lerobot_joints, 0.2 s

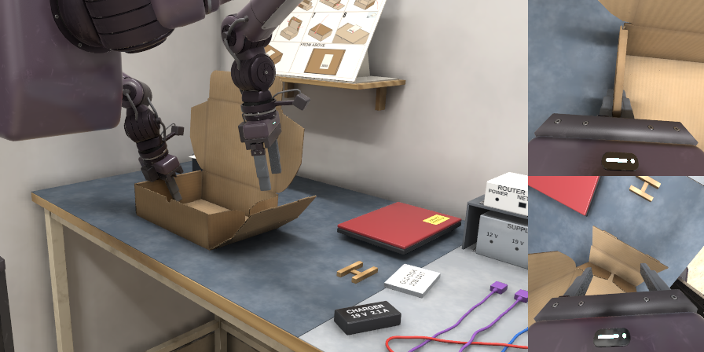R joints 113 27 -123 114 -66 0 54, 450 -128 957, 16 -9 -98, -87 -49 -10, 87. L joints 87 53 -124 110 -38 -30 -47, 480 224 827, 40 -3 -91, -6 -100 0, 9. Torso joints 769. Base. Camera -324 -821 1239, 71 65 -26, 68 -73 2
{"right_j1.pos": 112.8, "right_j2.pos": 27.1, "right_j3.pos": -123.1, "right_j4.pos": 113.6, "right_j5.pos": -66.1, "right_j6.pos": -0.1, "right_j7.pos": 53.8, "right_grip.pos": 80, "left_j1.pos": 87.4, "left_j2.pos": 53.3, "left_j3.pos": -124.1, "left_j4.pos": 109.7, "left_j5.pos": -38.0, "left_j6.pos": -30.3, "left_j7.pos": -47.1, "left_grip.pos": 8, "t1.pos": 768.6, "forward.pos": 0.0, "left.pos": 0.0, "turn_left.pos": 0.0}

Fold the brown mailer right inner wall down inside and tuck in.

{"right_j1.pos": 115.4, "right_j2.pos": 32.1, "right_j3.pos": -126.6, "right_j4.pos": 118.3, "right_j5.pos": -64.2, "right_j6.pos": -5.2, "right_j7.pos": 39.9, "right_grip.pos": 82, "left_j1.pos": 86.9, "left_j2.pos": 53.6, "left_j3.pos": -124.7, "left_j4.pos": 109.9, "left_j5.pos": -35.6, "left_j6.pos": -31.9, "left_j7.pos": -48.5, "left_grip.pos": 4, "t1.pos": 768.4, "forward.pos": 0.2, "left.pos": 0.0, "turn_left.pos": 0.0}
